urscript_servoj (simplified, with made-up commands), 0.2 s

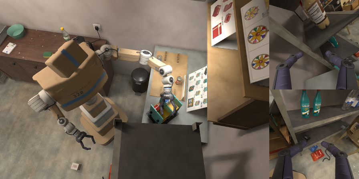R joints -34 -5 7 112 -14 -19 82, 334 -251 893, 85 11 -52, 17 -98 6, 40, tips 0 -29 146, 0 28 147. L joints 69 48 -52 62 -48 21 106, 630 295 1206, 64 -68 -36, -72 -37 -58, 65, tips 0 41 146, 0 -40 146. Torso joints 644. Base. Camera 719 -104 2306, -32 30 -90, 71 71 -1
right: servoj([-0.6002, -0.0825, 0.1176, 1.9550, -0.2486, -0.3298, 1.4381])
right: rq_move(175)
right: set_thumb([0.000, -0.029, 0.146])
right: set_index([0.000, 0.028, 0.147])
left: servoj([1.2111, 0.8330, -0.9133, 1.0853, -0.8350, 0.3586, 1.8477])
left: rq_move(124)
left: set_thumb([0.000, 0.041, 0.146])
left: set_index([0.000, -0.040, 0.146])
set_torso([0.644])
set_base([0.000, 0.000, 0.0000])

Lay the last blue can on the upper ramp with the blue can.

right: servoj([-0.6012, -0.0824, 0.1176, 1.9554, -0.2490, -0.3283, 1.4381])
right: rq_move(174)
right: set_thumb([0.000, -0.028, 0.146])
right: set_index([0.000, 0.028, 0.146])
left: servoj([1.1672, 0.8109, -0.8603, 0.9114, -0.7694, 0.4988, 1.8425])
left: rq_move(123)
left: set_index([0.000, -0.041, 0.146])
set_base([0.000, 0.000, -0.0002])
